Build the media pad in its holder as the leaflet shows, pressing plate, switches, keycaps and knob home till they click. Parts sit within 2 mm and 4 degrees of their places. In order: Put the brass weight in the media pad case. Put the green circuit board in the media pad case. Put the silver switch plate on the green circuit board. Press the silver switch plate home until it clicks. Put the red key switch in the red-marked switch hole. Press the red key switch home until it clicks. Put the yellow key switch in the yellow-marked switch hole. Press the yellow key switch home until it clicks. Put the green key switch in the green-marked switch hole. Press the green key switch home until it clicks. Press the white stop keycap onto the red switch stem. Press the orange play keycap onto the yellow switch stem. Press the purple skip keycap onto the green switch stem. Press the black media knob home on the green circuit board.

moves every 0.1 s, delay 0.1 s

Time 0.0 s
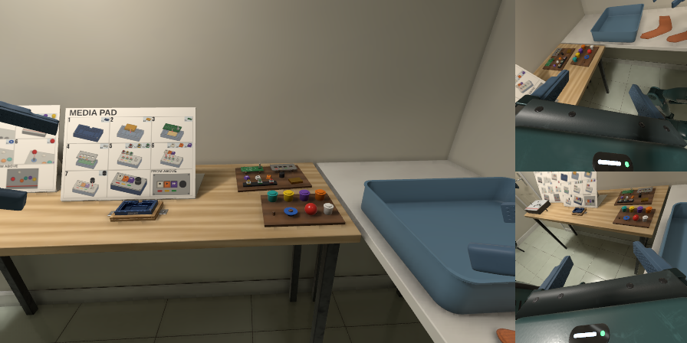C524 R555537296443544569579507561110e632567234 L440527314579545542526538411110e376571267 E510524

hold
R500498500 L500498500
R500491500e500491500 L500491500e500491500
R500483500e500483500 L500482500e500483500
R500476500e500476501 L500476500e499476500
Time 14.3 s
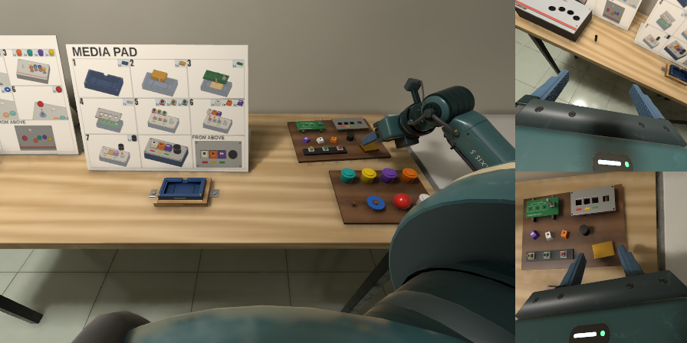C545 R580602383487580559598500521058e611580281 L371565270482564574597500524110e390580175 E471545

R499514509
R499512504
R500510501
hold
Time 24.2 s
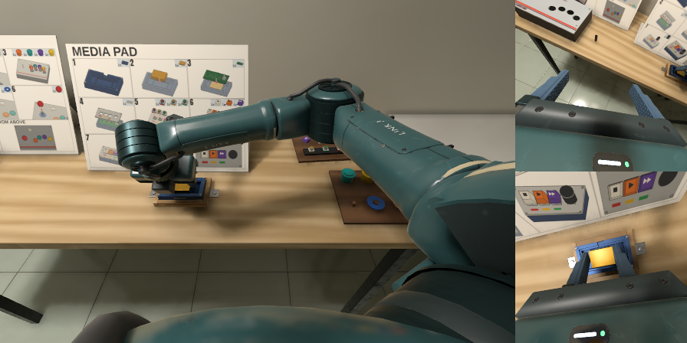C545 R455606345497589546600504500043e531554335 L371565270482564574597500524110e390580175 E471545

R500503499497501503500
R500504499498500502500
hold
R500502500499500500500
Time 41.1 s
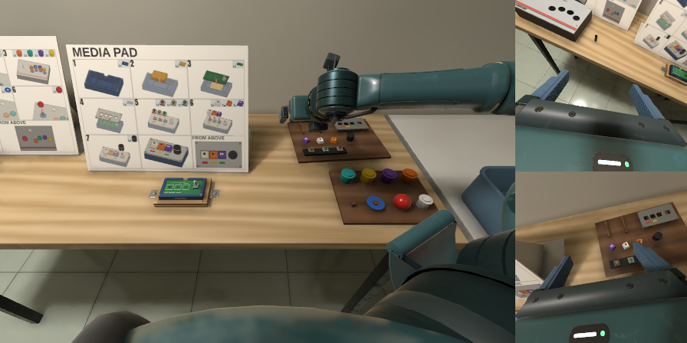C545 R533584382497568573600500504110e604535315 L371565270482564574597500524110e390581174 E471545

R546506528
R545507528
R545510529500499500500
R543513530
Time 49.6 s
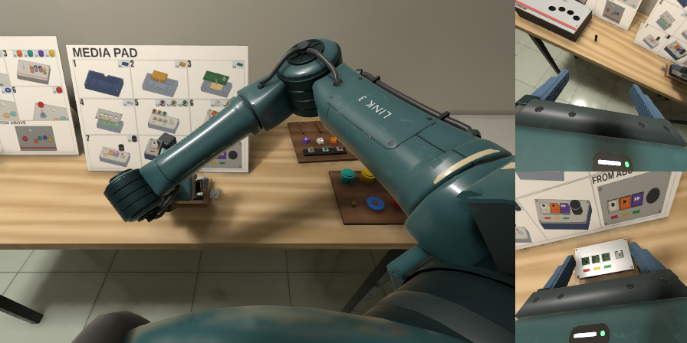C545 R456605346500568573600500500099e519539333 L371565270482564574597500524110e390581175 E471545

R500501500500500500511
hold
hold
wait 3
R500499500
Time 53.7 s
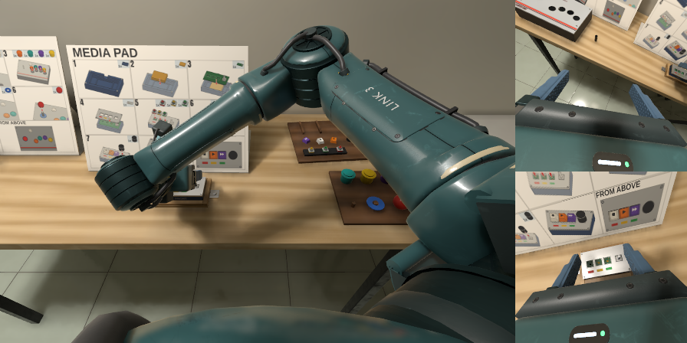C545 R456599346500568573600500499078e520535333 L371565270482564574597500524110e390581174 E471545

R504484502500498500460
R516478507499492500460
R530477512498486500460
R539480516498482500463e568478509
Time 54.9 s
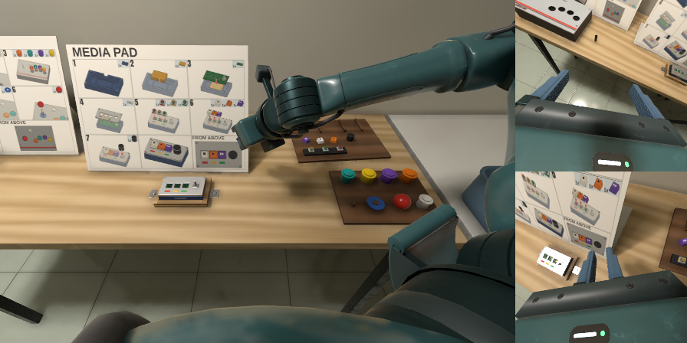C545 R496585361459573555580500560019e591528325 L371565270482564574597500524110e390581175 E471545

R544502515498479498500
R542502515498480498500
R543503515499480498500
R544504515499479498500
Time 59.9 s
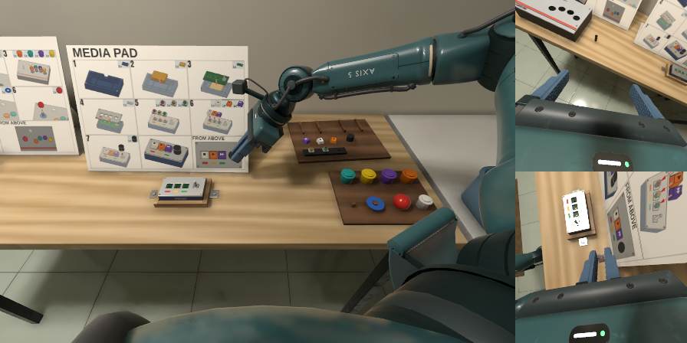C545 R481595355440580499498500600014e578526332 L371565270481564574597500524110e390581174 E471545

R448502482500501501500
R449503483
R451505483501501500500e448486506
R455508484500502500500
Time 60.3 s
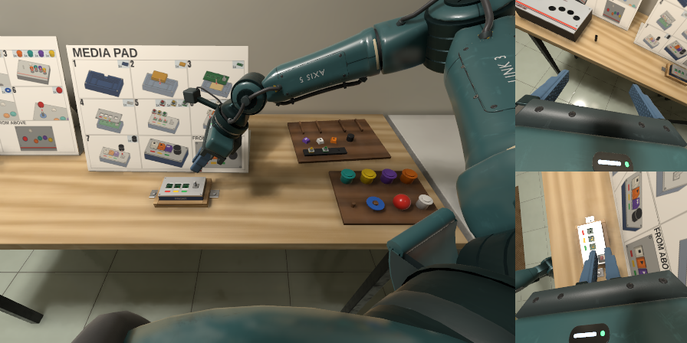C545 R459596348440580499499500600014e557521336 L371565270481564574597500524110e390581175 E471545

R472512490
R490515497
R500511501
R501506500
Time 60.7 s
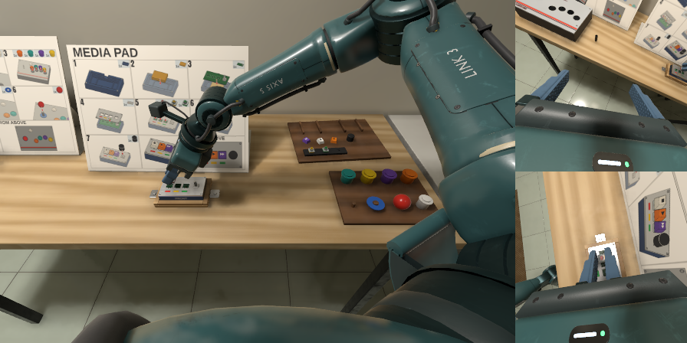C545 R449601344440580500501500600014e548522337 L371565270481564574597500524110e390581175 E471545

hold
hold
hold
R494501500
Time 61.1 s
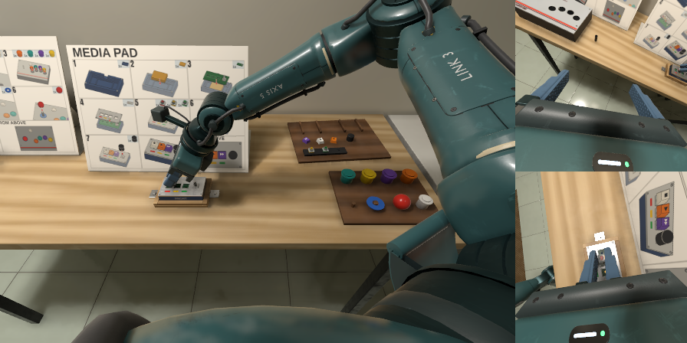C545 R449602344440580500501500600014e548522337 L371565270482564574597500524110e390581175 E471545

R489502500501499500500
R492503500
R498502500
R500502500
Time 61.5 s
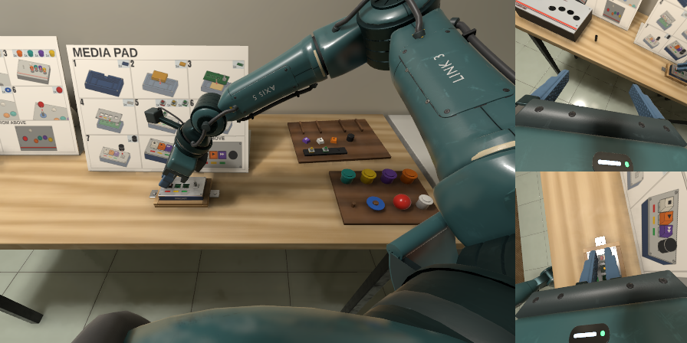C545 R446603344440580500500500600014e545523337 L371565270482564574597500524110e390581175 E471545

hold
R500502500
hold
R500502500
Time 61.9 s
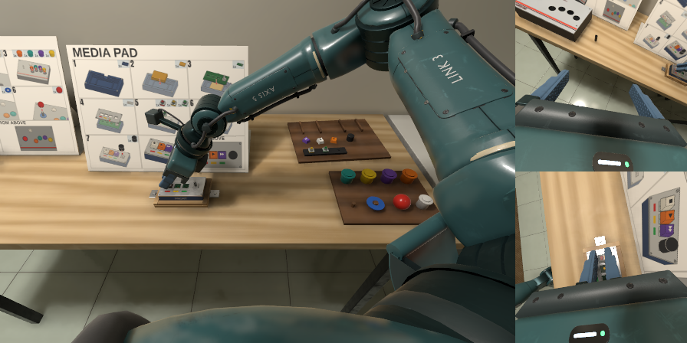C545 R446603344440580500500500600014e545523337 L371565270482564574597500524110e390581175 E471545

R500502500
R500502500
R500502499
R499503499
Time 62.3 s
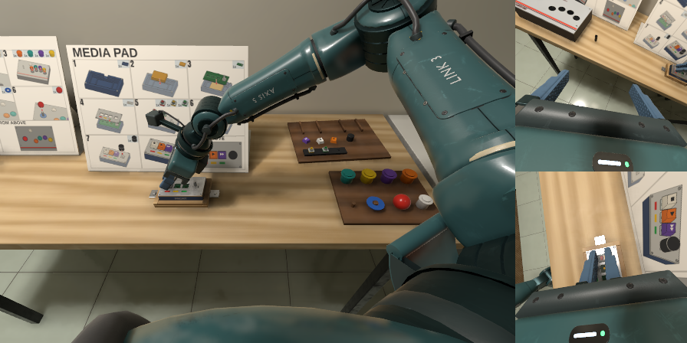C545 R446604344440580500500500600014e544523337 L371565270482564574597500524110e390581175 E471545

hold
R500503500
hold
hold
R500500500
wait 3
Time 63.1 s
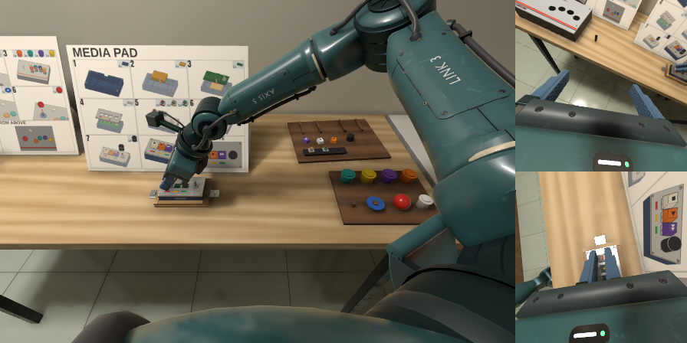C545 R446604344440580500500500600014e544523337 L371565270482564574597500524110e390581175 E471545

R500500500500500500510
R500500500500500500505
hold
hold
hold
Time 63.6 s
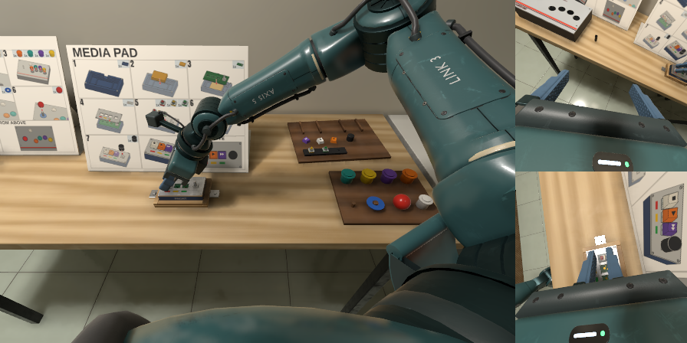C545 R446604344440580500500500600019e544524337 L371565270482564574597500524110e390581175 E471545

R500499500
R500496500
R500493500
R500492501
hold
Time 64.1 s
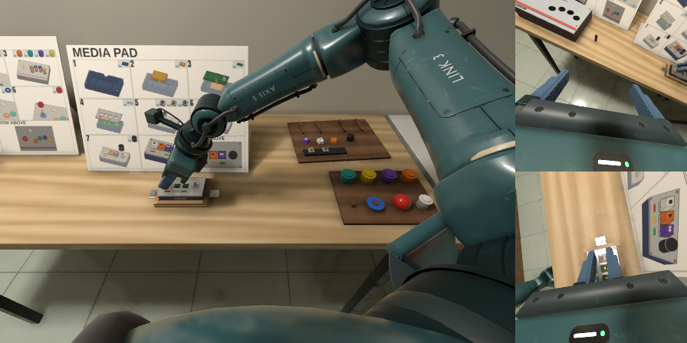C545 R446602344440580500500500600019e545523337 L371565270482564574597500524110e390581175 E471545

R500499500
hold
hold
R500500500500500500490
hold
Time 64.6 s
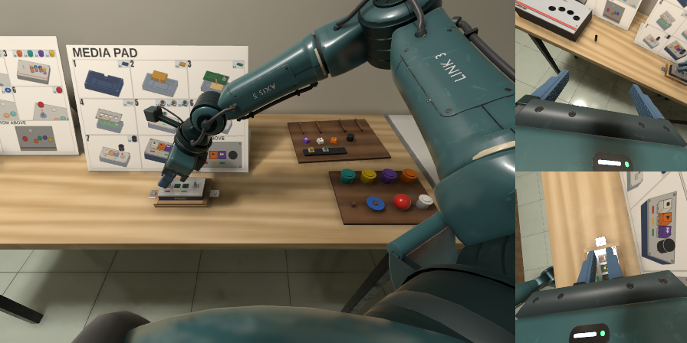C545 R446602344440580500500500600016e545522337 L371565270482564574597500524110e390581175 E471545

hold
hold
R500501500
R500503500
R500505500
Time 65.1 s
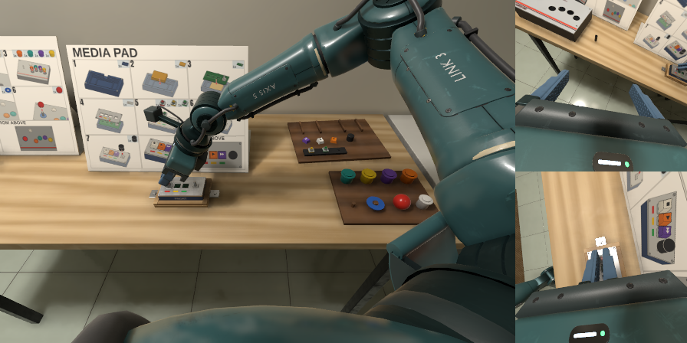C545 R446602344440580500500500600008e545522337 L371565270482564574597500524110e390581175 E471545

R500506500500501500500
R500507500
R500509500
R500511500499500499500
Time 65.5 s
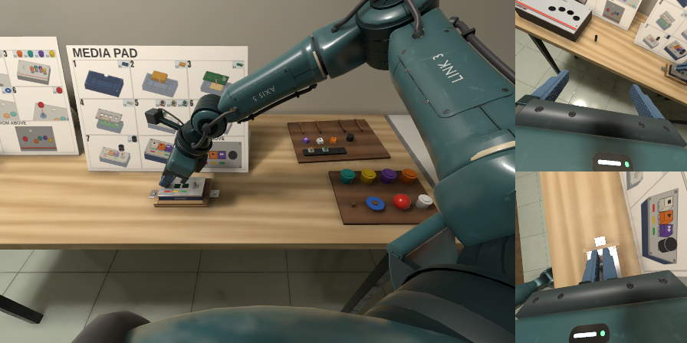C545 R446603344439579501501499600008e544523337 L371565270481564574597500524110e390581175 E471545

hold
R500507499
R500501499
R500497499
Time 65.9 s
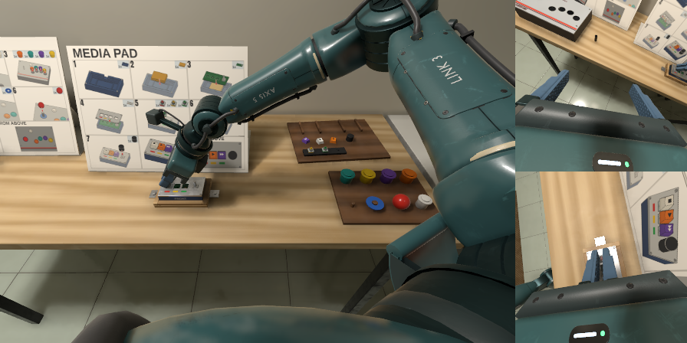C545 R446603345439579501501500600008e544523337 L371565270481564574597500524110e390581175 E471545

R500496499
hold
hold
hold
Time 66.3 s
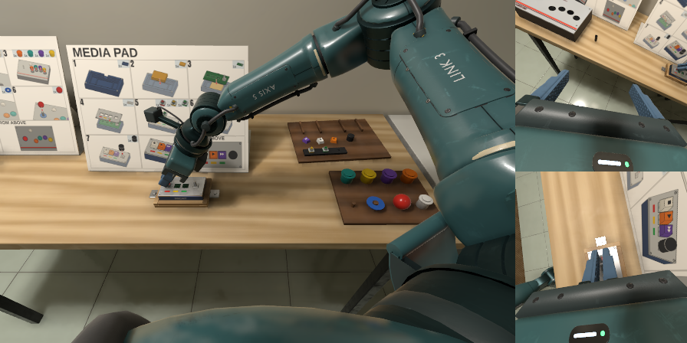C545 R446602344440580501501500600008e545522337 L371565270482564574597500524110e390581175 E471545

R500491501500500500512
R503484501
R518483505
R537488510500499500500
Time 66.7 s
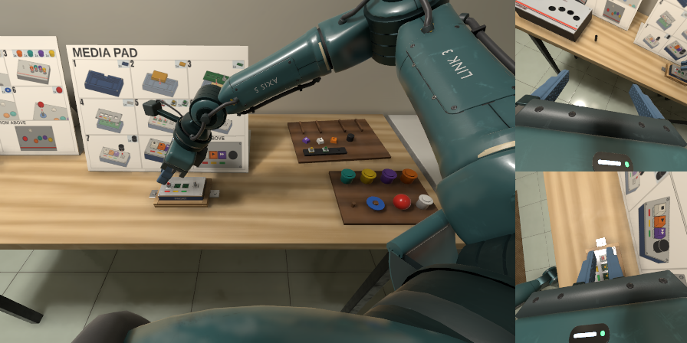C545 R447598344440580501501500600020e546521337 L371565270482564574597500524110e390581175 E471545

R548493514
R552496514500498500500
R552498514
R552499515e549510486
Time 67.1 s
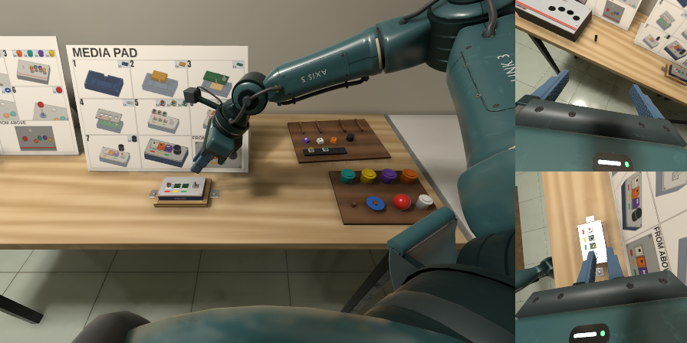C545 R470595351440580500499499600020e572524334 L371565270482564574597500524110e390581175 E471545

R552500515499498499500e544510484
R552500516
R552501516500498500500
R552502517
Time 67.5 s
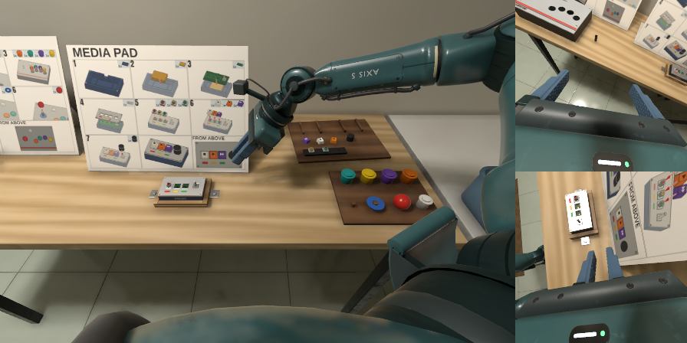C545 R490595357440580498497500600020e586528328 L371565270482564574597500524110e390581175 E471545

R552501518500499500500
R552501518
R551502519499499499500
R551503520499498499500
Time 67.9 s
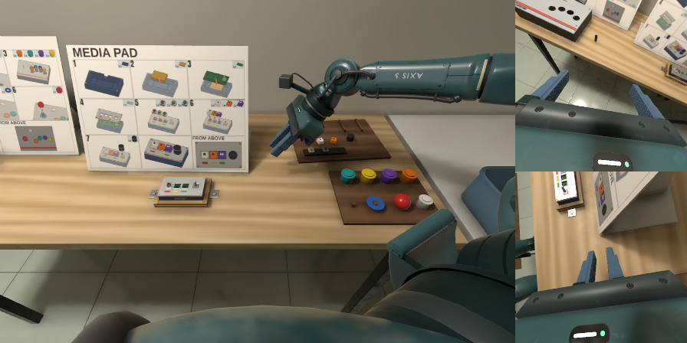C545 R514595365440580497495500600020e602535317 L371565270482564574597500524110e390581175 E471545

R550503522
R548505523500499500500e506502493
R544506528500499500500e499499501
R536508530
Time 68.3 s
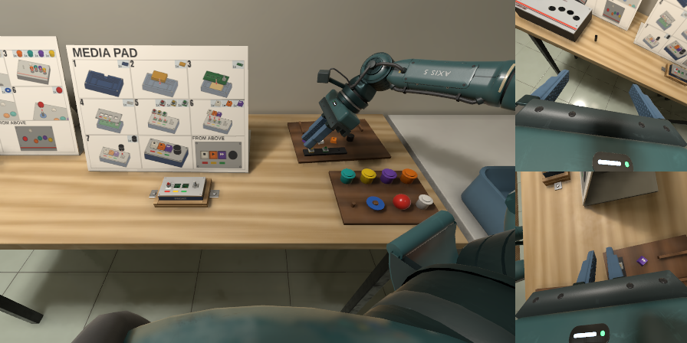C545 R533597374440580496494500600020e605536314 L371565270482564574597500524110e390581175 E471545

R521513520
R507515508
R501510502
R500504501
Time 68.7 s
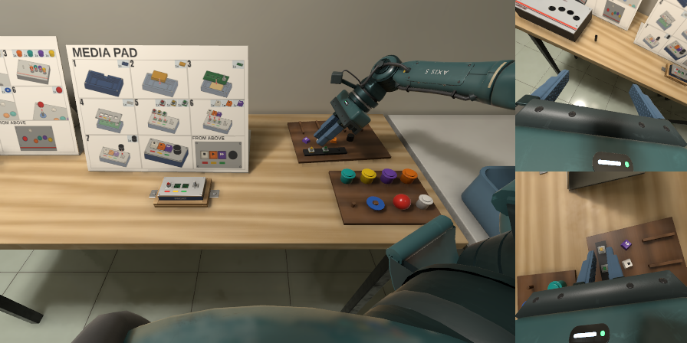C545 R540602381440580496493500600020e602537317 L371565270482564574597500524110e390581175 E471545

hold
hold
R492503498
R486505498500499500500
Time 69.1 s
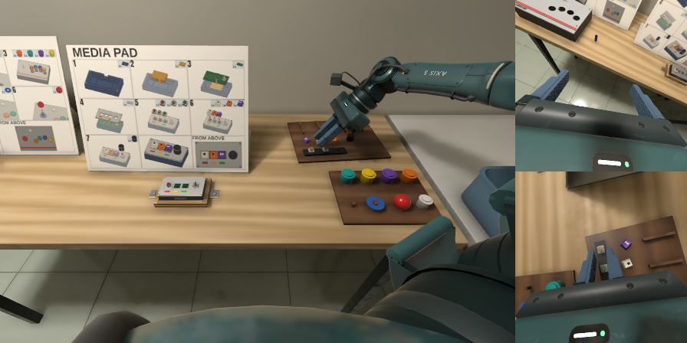C545 R540602381440580496493500600020e602537317 L371565270482564574597500524110e390581175 E471545

R487509498
R492511499
R496510499
R498507500
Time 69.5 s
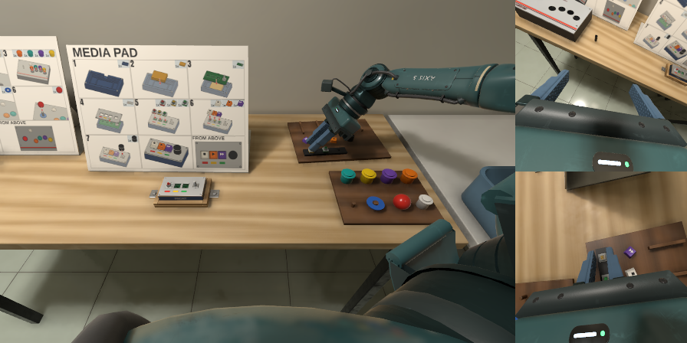C545 R535606380440580495492500600020e600538319 L371565270482564574597500524110e390581175 E471545

hold
hold
hold
R500500500500500500480
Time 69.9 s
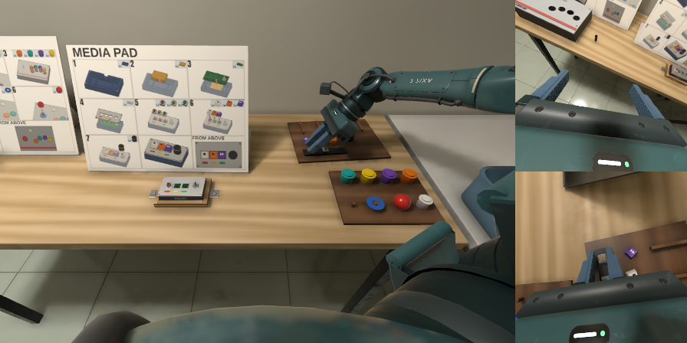C545 R535607380440580495492500600020e599538320 L371565270482564574597500524110e390581175 E471545

hold
hold
hold
R500497500
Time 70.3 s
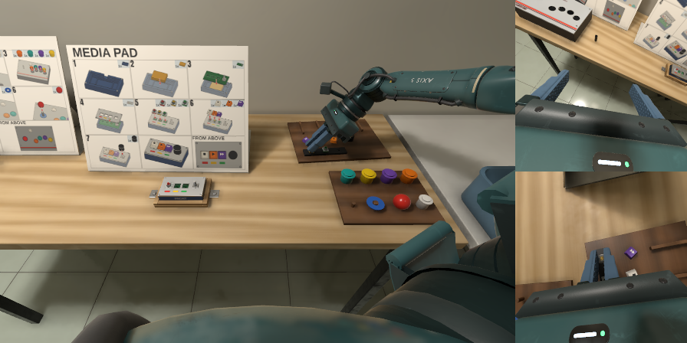C545 R535607380440580495492500600011e599538319 L371565270482564574597500524110e390581175 E471545

R500489500
R496481494
R487477484
R476480476500501500500
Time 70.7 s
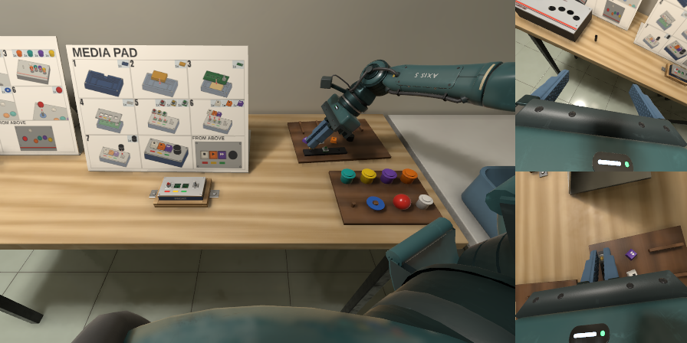C545 R534602378440580495492500600011e601537318 L371565270482564574597500524110e390581174 E471545

R465486474
R458491475500501500500e496492503
R454494477500501500500
R453495479500502500500
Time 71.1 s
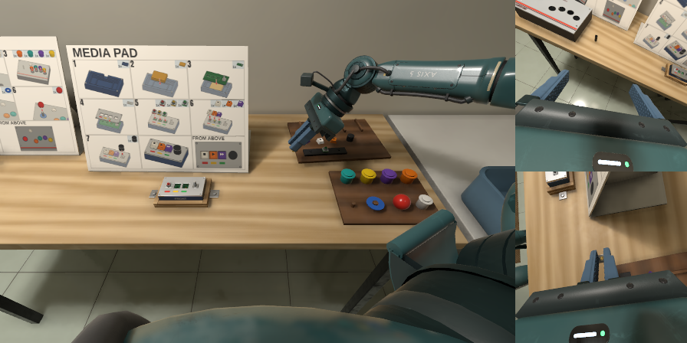C545 R516596367440580497494500600011e601534318 L371566270481564574597500524110e390581174 E471545

R453497480
R452497481500501501500
R452498482500501501500e473487518
R452499483
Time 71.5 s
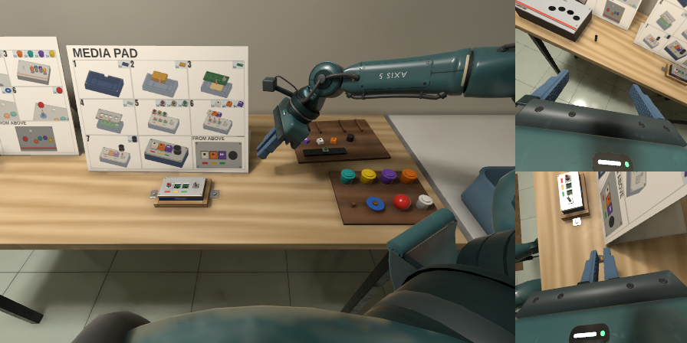C545 R499595360440580497496500600011e595532323 L371566270481564574597500524110e390581174 E471545

R452499484501502500500
R452500484
R451500484500502500500
R451501484e455485514
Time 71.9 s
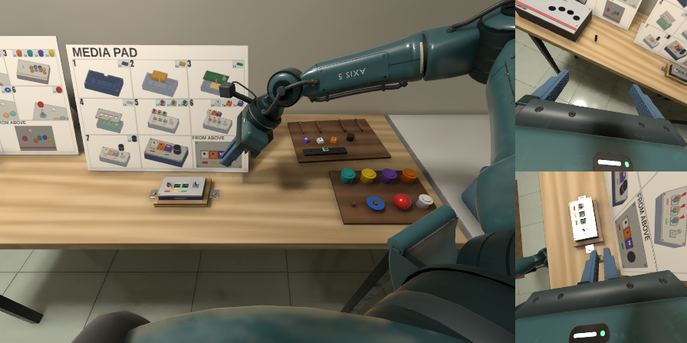C545 R478595352440580499498500600011e580526330 L371565270481564574597500524110e390581175 E471545

R451502485500501500500
R453504486501502501500
R455507487
R467510491
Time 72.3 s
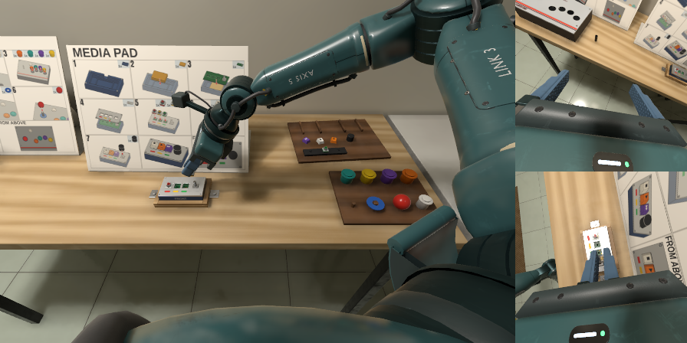C545 R458596346440580500500500600011e560521335 L371565270481564574597500524110e390581175 E471545

R484514495
R497513499e494508502
R501509500e501509502
Re502508502
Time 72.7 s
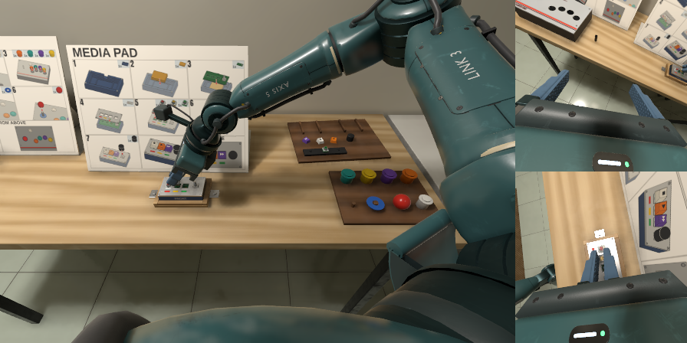C545 R451602344440580500501500600011e550523337 L371565270482564574597500524110e390581175 E471545

hold
R500500501
hold
hold
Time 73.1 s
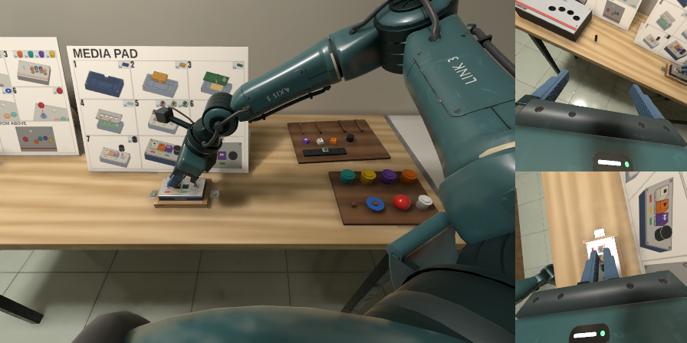C545 R451602344440580501500500600011e551524337 L371566270482564574597500524110e390581174 E471545

R500501500
R499502501
hold
R499501500
hold
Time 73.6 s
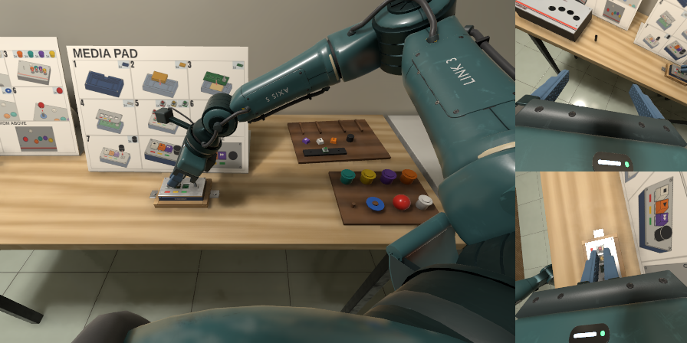C545 R451603344440580501501500600011e550525337 L371566270482564574597500524110e390581174 E471545

R500502500
R500502500
R500502500
R500502499
